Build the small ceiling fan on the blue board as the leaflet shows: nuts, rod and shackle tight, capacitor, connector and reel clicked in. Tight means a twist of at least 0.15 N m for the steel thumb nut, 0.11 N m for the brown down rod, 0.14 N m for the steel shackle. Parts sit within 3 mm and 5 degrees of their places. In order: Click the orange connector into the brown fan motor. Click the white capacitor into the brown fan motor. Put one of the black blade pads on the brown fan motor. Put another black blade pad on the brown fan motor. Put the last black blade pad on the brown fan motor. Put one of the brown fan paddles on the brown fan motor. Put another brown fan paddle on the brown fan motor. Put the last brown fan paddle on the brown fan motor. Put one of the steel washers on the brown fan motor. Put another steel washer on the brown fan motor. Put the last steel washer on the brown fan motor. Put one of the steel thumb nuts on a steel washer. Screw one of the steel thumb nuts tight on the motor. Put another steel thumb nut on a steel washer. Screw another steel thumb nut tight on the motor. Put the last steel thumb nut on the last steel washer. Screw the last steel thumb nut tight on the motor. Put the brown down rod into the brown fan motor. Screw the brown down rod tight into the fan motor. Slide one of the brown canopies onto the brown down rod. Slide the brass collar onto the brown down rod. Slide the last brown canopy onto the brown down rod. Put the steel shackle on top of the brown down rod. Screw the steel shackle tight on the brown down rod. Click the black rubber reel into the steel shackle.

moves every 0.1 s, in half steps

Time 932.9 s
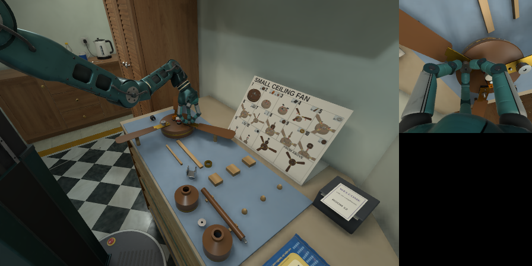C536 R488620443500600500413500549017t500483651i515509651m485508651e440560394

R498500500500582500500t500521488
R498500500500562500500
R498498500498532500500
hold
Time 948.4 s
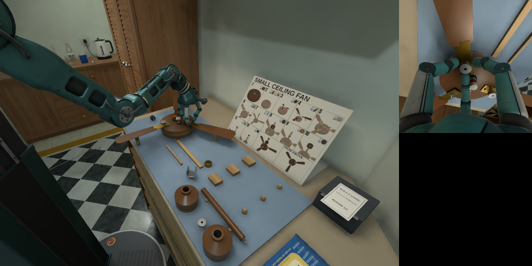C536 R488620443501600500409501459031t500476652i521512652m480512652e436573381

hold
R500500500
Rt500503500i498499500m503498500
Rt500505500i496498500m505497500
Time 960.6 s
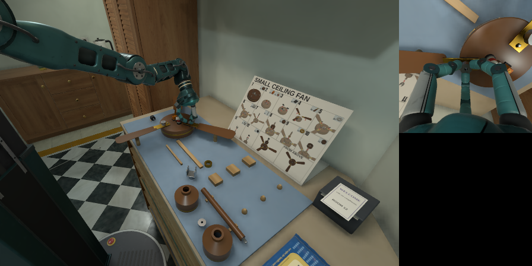C536 R488620443501600500443500582017t500484651i515509651m486508651e445546403

Rt500513493i483490490m516491490
R498498500t500502499i497498499m503498499
R498498500500494500500t500499500i501500500m499500500
R498498500500490500500t500499500i501501500m499501500
R498498500500474500500t500499500i501501500
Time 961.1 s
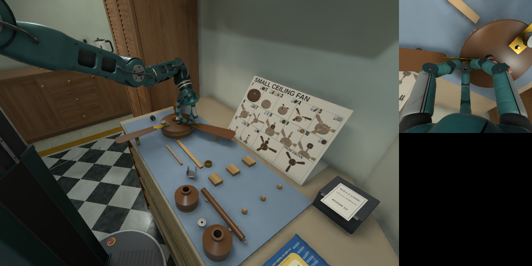C536 R488620443500600500438500579022t500481652i517510652m483510652e445548402

R500498500500442502500t500498499i502501499m499501499
R500500500500416500500t500497499m498501499
R500500498502398500500
R500500498500388500500t500499500i501500500
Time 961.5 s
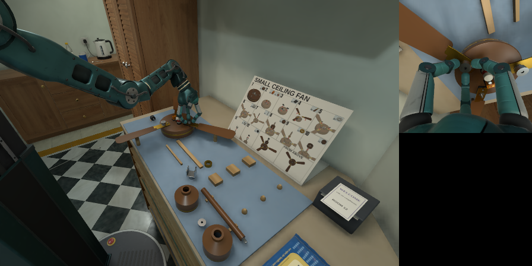C536 R487620444499600500403499526027t500478651i519511651m482510651e439563392

R500500498500382500500m498501501
R502500498502384500500t500499501i502501501m498501501
R502500498502420498500t500498501m498501501
R502500500502468498500t500498501i502501501m498501501
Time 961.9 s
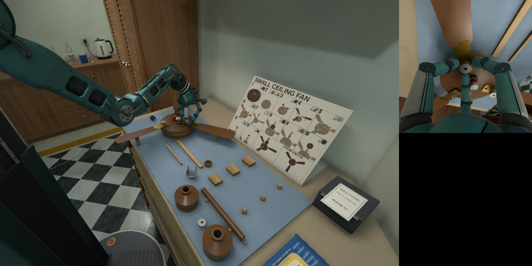C536 R488620443501600500409501459030t500477652i520512652m480512652e436572382

R500500500500494500500
hold
Rt500501500m501499500
R500500500t500504500i497498500m504498500
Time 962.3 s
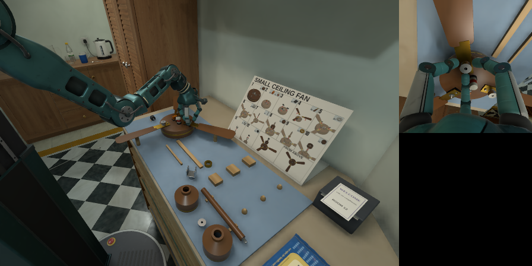C536 R488620443500600500409500459031t500477652i521512652m480512652e436573381

R500500500500504500500
R500500500500506500500t500504500i497498500m504498500
R498500500500506500500t500504500i497498500m504498500
R500502500500508500500t500504500i497498500
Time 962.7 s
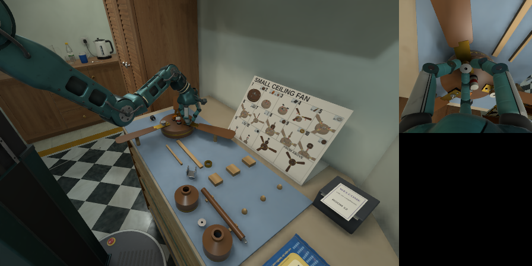C536 R488620444500600500407500462022t500481652i517510652m484509653e436572382

R500502500500514500500t500499500i499499500m501500500
R498502498500548502500t500507497i491495496m510494495
R498504498500588502500t500515492i481489489m520488488
R500502502500612500500t500521489i476486484m525485483
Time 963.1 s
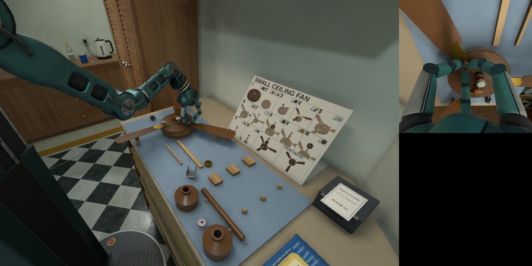C536 R487620443499600501400499506018t500482652i515509651m485508652e437569386

R500500502498616498500t500519490i478487486m524486484
R502500502498604498500t500519490i478487486
R502500500500584500500t500520489i478487485
R502500500500576500500
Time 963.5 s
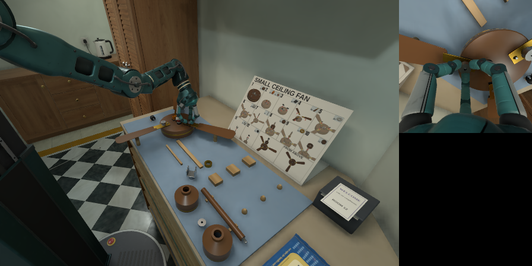C536 R487620443500600500429500570018t500482652i515509651m486508652e442556398

R502500500500554500500
R502498500500526500500i477486485m524485483
hold
hold
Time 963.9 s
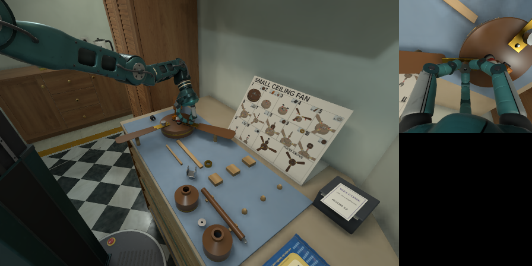C536 R487620444500600500443500582017t500482652i515509651m486508652e445547402

Ri478487485m524486483
R502498500500498500500t500510495i489493494m512493493
R502498500500496500500t500499500i499500500m501500500
R502498500500492500500i501500500m499500500
R500498500500482500500t500499500i501500500m499501500
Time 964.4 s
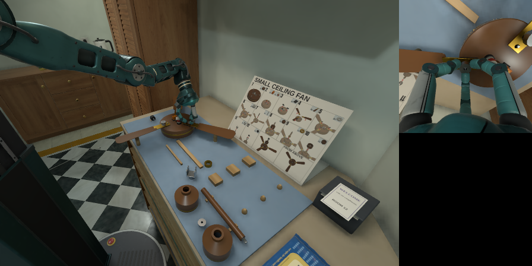C536 R487620444500600500440500580021t500481652i517510652m484509652e445548402

R500500500500452500500t500498499i501501499m499501499
R500500500500422500500t500497499i502501499m498501499
R500500498500402500500t500497500i502501499m497502500
R498500498500390500500t500499501
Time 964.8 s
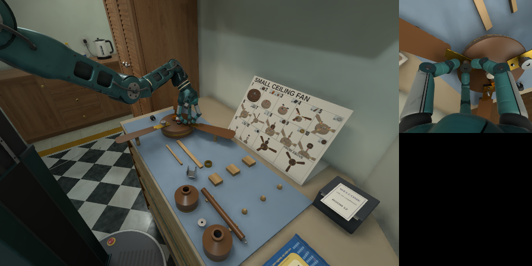C536 R488620444500600500409500541026t500478651i519511651m482510651e439562393

R498500498500384500500t500499501i501501501m497502501
R500500498500382500500t500499500i501501501
R502500498502406500500t500498500
R502500500502454498500m499501500
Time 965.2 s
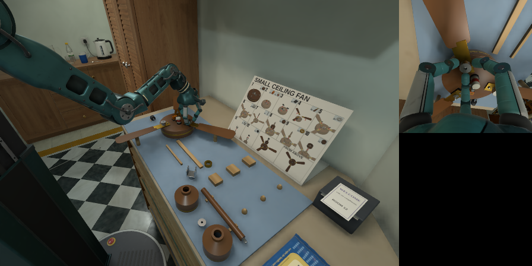C536 R487620443500600499405500469030t500476652i520512652m480512652e436572382

Ri501501500
hold
R500500500500500502500
hold
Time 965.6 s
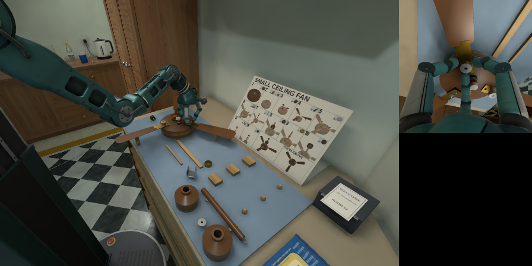C536 R488620444500600500409500459032t500475652i521512652m479512652e436573381

hold
R500500498500502500500t500504500i497498500m504498500
R500500500500504500500
R498500500500504500500t500504500m504498500
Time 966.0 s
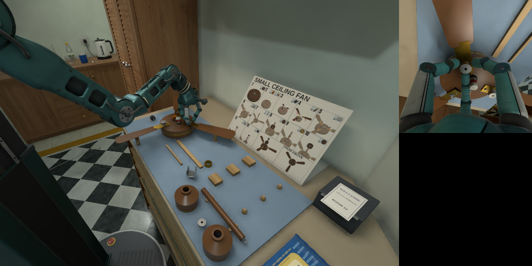C536 R488620443500600500408500460027t500478652i519511652m481511652e436573381

R498500500500506500500t500504500i497498500m504498500
R500502500500510500500t500504500i497498500m504498500
R502502500500520500500i497498500
R500502498500556500500t500503499i496498499m505497498
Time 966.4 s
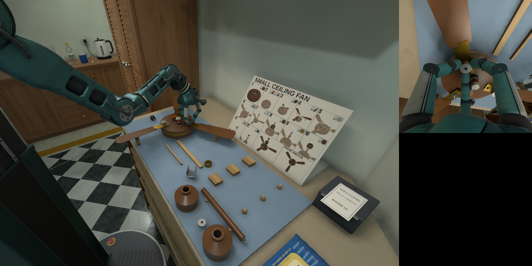C536 R488620444500600500406500465022t500482652i517510652m484510653e436572382

R500502498498594500500t500511494i485491491m517490490
R500502500498612500500t500519490i478487486m524486484
R500502500500614500500t500519490i478487486m524486484
R500500498500600500500i477487485m524486484
